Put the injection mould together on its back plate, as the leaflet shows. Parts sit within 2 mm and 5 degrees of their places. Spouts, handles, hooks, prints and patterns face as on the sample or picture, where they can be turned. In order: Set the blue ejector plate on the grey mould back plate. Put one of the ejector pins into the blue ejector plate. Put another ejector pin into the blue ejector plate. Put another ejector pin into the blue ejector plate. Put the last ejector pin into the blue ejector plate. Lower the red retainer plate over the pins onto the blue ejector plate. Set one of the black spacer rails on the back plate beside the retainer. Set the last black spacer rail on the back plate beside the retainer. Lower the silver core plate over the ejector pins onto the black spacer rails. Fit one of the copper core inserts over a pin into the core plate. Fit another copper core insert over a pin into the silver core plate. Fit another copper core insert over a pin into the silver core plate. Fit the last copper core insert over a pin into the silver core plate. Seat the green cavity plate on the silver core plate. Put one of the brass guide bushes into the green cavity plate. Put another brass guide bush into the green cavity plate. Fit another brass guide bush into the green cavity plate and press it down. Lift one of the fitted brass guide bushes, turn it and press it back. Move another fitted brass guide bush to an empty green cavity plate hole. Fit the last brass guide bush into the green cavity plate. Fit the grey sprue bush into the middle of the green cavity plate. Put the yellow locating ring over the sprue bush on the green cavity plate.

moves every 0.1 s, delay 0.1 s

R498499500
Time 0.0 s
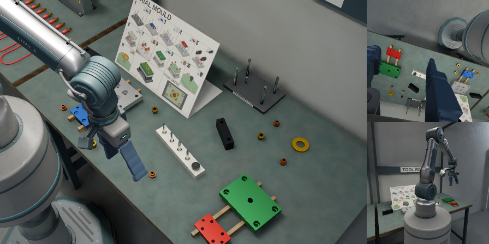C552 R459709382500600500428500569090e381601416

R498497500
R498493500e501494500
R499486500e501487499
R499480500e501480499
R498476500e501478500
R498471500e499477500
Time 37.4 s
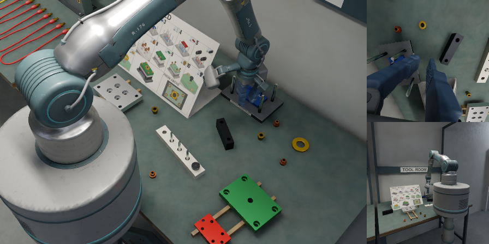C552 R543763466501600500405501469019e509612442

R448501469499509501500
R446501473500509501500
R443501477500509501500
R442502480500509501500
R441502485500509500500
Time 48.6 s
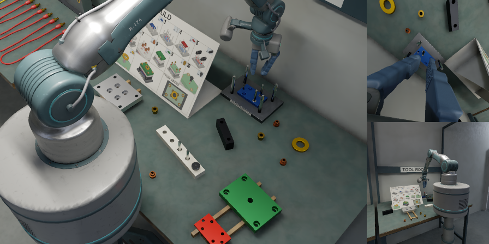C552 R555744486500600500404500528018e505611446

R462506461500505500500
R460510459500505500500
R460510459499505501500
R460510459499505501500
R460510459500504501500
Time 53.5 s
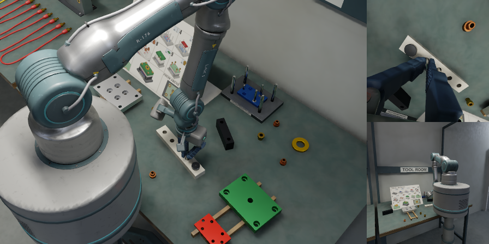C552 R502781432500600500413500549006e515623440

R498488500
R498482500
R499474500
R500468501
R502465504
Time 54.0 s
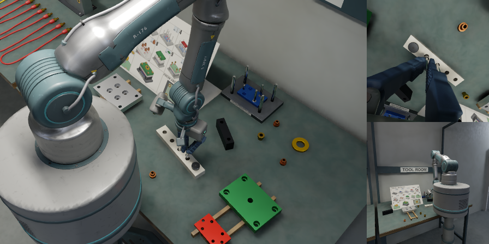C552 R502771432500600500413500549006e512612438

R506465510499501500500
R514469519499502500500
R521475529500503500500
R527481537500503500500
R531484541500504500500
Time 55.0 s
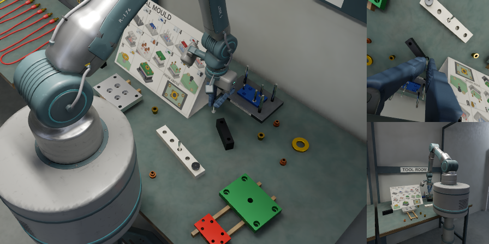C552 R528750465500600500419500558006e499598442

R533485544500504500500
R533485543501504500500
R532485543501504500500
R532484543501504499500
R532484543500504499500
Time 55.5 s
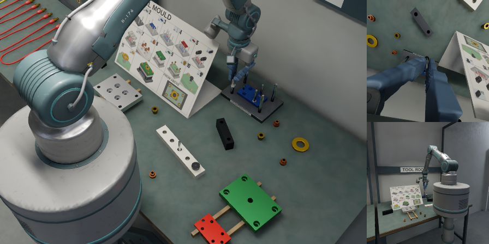C552 R545743488499600499423500564006e499605447

R532485543501504499500
R532488542501504500500
R527497536501503500500
R522508528501503499500
R514525518
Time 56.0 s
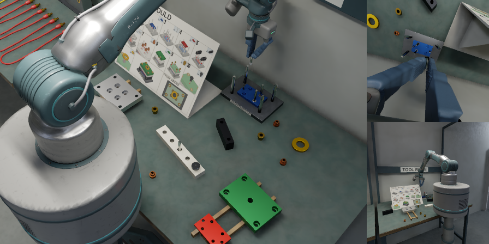C552 R560742508500600499428500569006e503620454

R507539510
R502550503
R500553500
R500550498
R499543498
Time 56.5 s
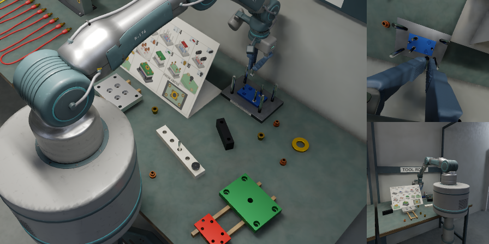C552 R562764510500600500428500569006e506641458

R499530498
R499518498
R499507499
R499501499500501500500
hold
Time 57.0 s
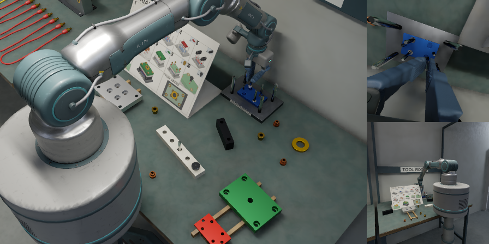C552 R562774510500600500428500570006e507649458

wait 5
R499498499
hold
hold
R499499498
R500500498
R500502498
R501504498
R500505498
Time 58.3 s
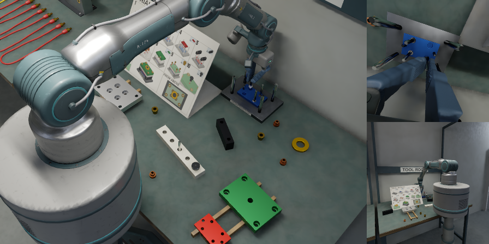C552 R562775509500600500428500570006e507651458

R499505499
R499503500
R499502500500499500500
R499501499
R499501498500500500500
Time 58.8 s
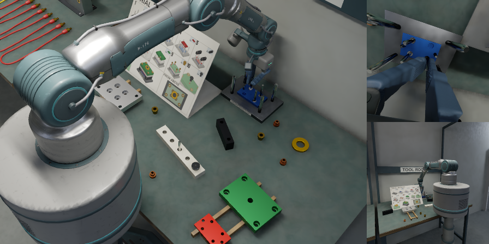C552 R562777509500600500428500569006e508654458

hold
hold
hold
R499498499500500500510
R499498499500500500506
hold
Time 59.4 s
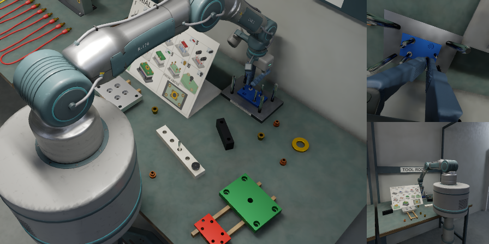C552 R562778509500600500428500570006e508654458

hold
hold
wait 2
R498497500
R498492500
R498485500
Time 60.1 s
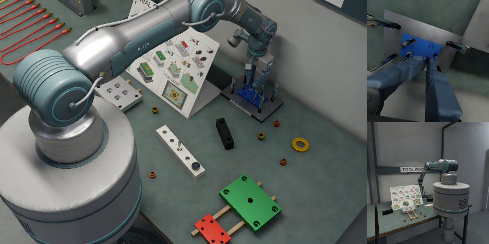C552 R562777509500600500428500570012e508653458

R498468499
R498451499
R499440500
R497441498500500500507
R492449493
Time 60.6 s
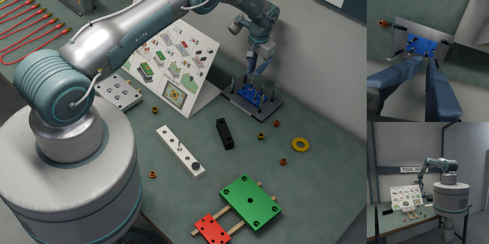C552 R562755509500600500428500570013e506633456

R486459487
R477475477
R469488468
R462498460
R460502458
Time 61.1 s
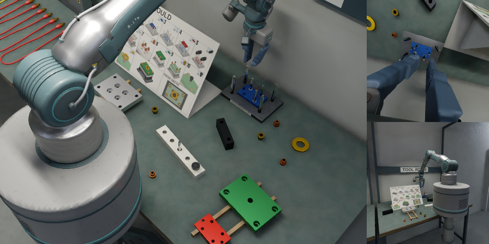C552 R552744499500600500428500570019e500611451

R458504456
R458505456
R458505457
R459505457
R459505457
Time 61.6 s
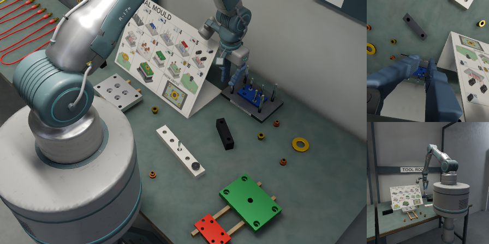C552 R529746475500600501428500569019e496598445

R459505456
R458505456
R459505457
R459505457
R460506458
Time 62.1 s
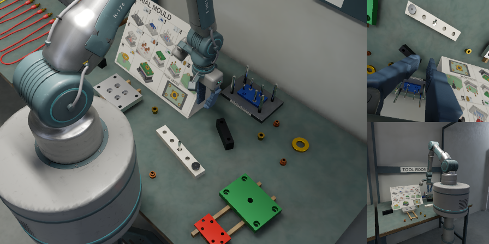C552 R511749456500600501428500569019e494592440

R464511463
R471518470
R481527480
R489533489
R495535495
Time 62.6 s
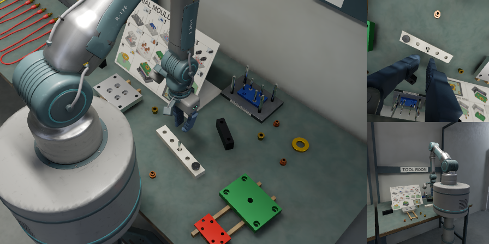C552 R497758441500600500428499569019e500601443

R498532498
R499523499
R499514499
R499506500500500499500
hold
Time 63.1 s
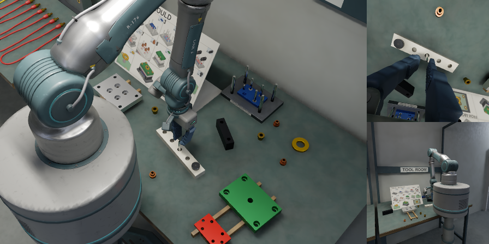C552 R496771440500600500428500570019e504612447

hold
hold
R499502500
R499506501
R499511501
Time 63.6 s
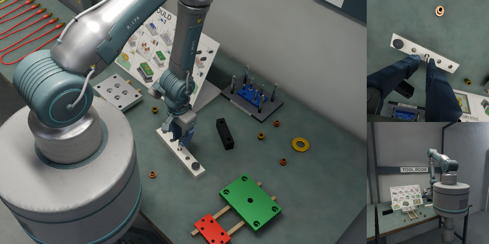C552 R496772440500600500428500570019e504614448

R499514501
R499515501500500500500
R498515500
R499512499
R499509499
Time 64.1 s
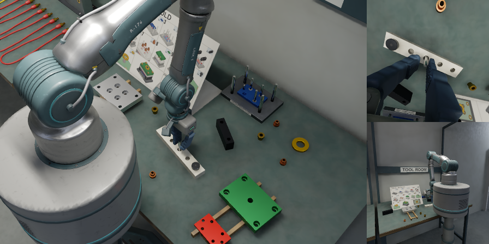C552 R496780441500600500428500570019e506622451

R500504499500500500500
R500501499
hold
R500499499
R500499499500500500481
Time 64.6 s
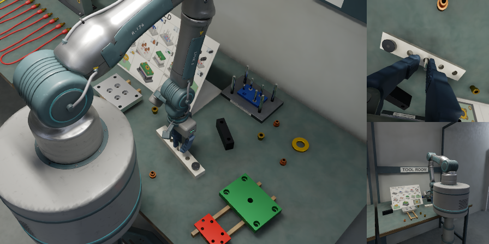C552 R496781441500600500428500570019e507623451

hold
R499499500
hold
hold
hold
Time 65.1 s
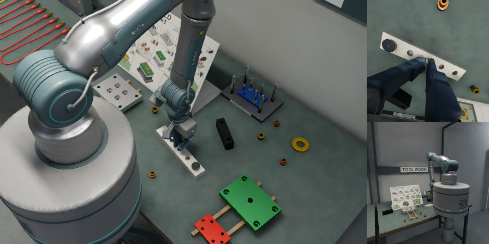C552 R496781441500600499428500570006e507623451

hold
hold
R499496499
R499493499
R499487499
R499482499
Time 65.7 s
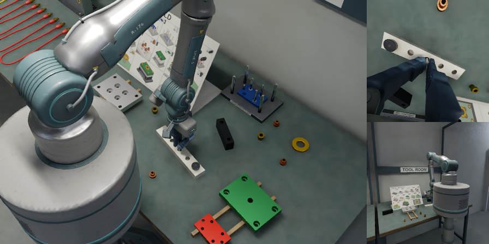C552 R496778441500600500428500570006e506621450

R500476500
R501474499
R508476498
R517480496500501500500
R532486495500502500500
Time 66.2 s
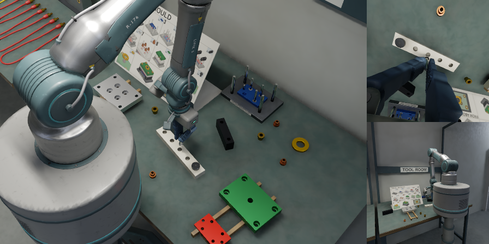C552 R499768440500600500428500570006e504609445

R544491495500503500500
R553496496500503500500
R557498499500503500500
R558499503500504500500
R558499508500504499500
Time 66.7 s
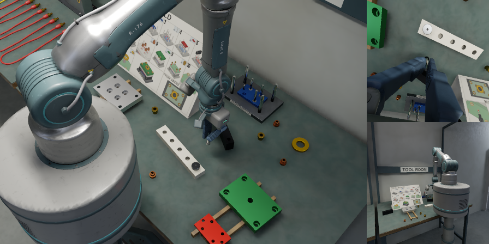C552 R526766439499600500432499574006e512608432

R557500515500504499500
R554499523500505499500
R547499533500505499500
R540499541500505499500
R531499549500505499500
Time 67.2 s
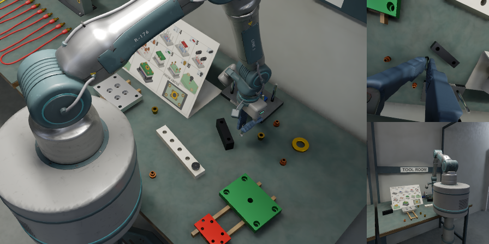C552 R554767455499600499440500580006e516616434

R523499554501505499500
R514499557501504499500
R506499559501504499500
R500499560500504499500
R496499559501503499500
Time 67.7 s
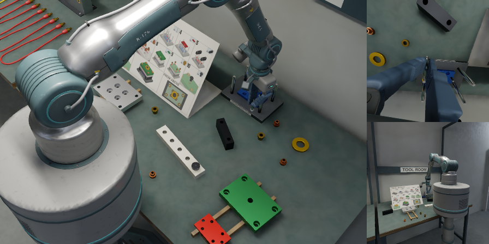C552 R559767481500600499446501584006e512627447

R493501554501503500500
R492502546
R493506534501502500500
R495508522
R497510509
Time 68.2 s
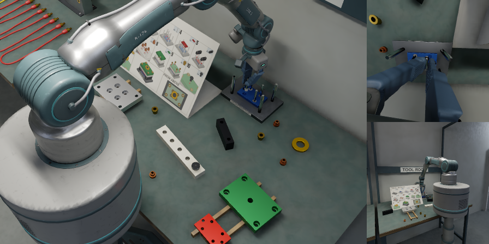C552 R556770502499600499449501586006e507638457

R498510502
R499508499
R499504499
hold
hold
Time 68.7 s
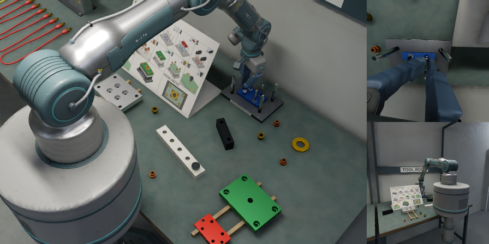C552 R556773503500600499449500586006e507641457

R499499499
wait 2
R499499499
R500501499
R500503498
R500504498
R499504499
